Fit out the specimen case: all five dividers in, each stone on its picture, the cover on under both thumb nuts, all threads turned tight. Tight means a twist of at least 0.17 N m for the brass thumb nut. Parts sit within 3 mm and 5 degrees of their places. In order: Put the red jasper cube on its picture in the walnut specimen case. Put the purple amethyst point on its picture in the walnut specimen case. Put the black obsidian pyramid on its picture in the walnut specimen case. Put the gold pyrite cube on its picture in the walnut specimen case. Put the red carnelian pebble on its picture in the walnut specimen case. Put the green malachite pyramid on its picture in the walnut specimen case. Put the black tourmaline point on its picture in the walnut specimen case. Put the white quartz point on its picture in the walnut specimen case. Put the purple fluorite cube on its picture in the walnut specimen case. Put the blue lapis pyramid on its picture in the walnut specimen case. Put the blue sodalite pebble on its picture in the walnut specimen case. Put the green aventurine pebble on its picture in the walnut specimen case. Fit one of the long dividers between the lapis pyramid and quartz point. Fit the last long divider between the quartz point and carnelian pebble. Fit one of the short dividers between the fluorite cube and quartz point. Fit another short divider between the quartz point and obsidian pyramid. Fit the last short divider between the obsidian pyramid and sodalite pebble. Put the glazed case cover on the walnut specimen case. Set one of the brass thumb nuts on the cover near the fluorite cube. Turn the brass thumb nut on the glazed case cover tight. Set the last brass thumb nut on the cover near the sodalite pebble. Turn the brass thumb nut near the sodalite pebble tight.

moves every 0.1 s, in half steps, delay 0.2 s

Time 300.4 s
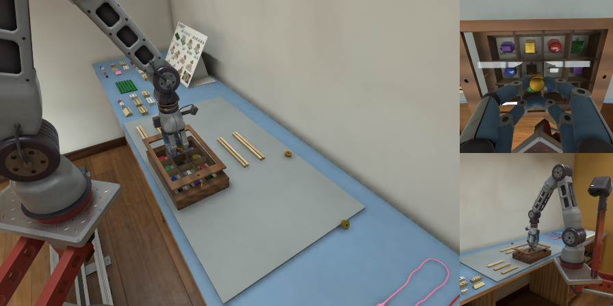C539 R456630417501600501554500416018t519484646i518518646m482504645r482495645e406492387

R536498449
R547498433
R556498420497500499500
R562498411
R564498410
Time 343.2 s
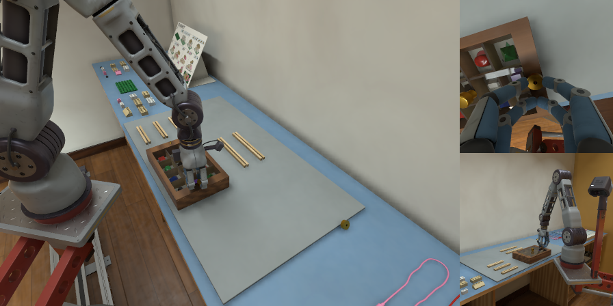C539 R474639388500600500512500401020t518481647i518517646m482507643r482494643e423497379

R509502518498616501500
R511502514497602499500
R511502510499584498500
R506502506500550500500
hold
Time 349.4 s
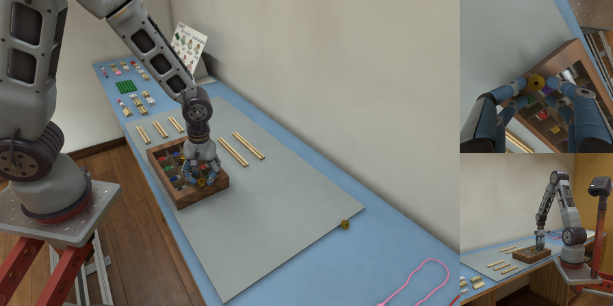C539 R479639393500600500400500508027t519479647i518522647m482521647r482479647e427499382

R509500499500552500500t500505500i500495500r500505500
R513502494500580500500t500503499i500496499m500496499r500503499
R514502492498604501500t500506497i500490496m500492496r500508497
R511500488498614501500t500509496i500484494m500487494r500512495
R509500485497616499500i500484494
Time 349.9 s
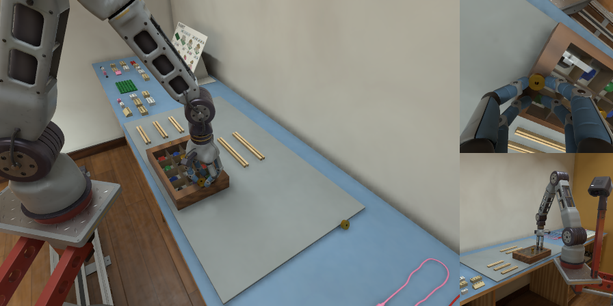C539 R482639392500600500429500570021t519482647i518519647m482511645r482487645e428500381

R508500483499616498500t500511496i500484494m500492497r500508497
R505500482500616500500
R500500481500616500500
R497500483498616501500
R492500484498616501500
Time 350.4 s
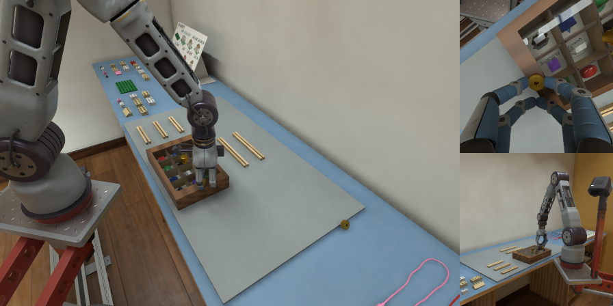C539 R483639388500600500518500598020t519483646i518519646m482505643r482493643e429500379

R489500486500616500500
R486500490499616498500
R485500491498616501500
R483500496498616501500
R483500499498616501500
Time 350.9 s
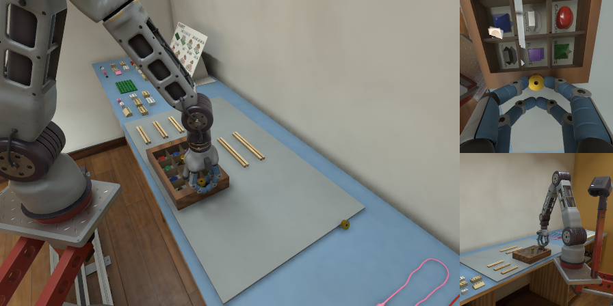C539 R480639385500600500595500531020t519482646i518518646m482505643r482493643e427499378

R483500503500616500500
R485500507500616500500
R488500510498616501500
R489500512497616499500
R491500515497616499500
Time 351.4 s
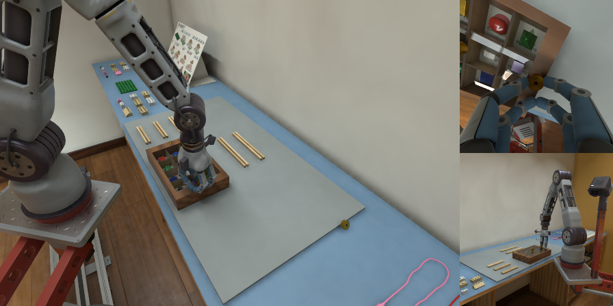C539 R476639386500600500572500431020t518482647i518518646m482505643r482493643e425498378

R495500518500616500500
R499500517500616500500
R503500517500616500500
R506500517498616501500
R510500515498614501500
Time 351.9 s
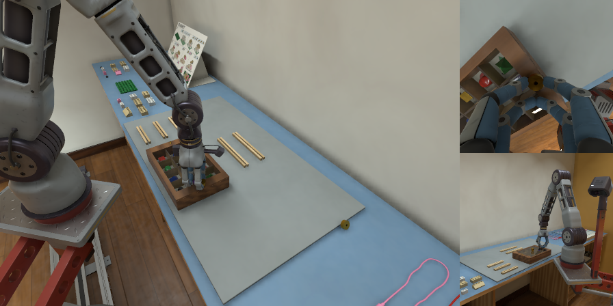C539 R475639390500600500473500404020t518482647i518518646m482505643r482493643e424498380

R512500511497602499500
R510500508499584498500
R508500505500548500500
R503500501500518500500
hold
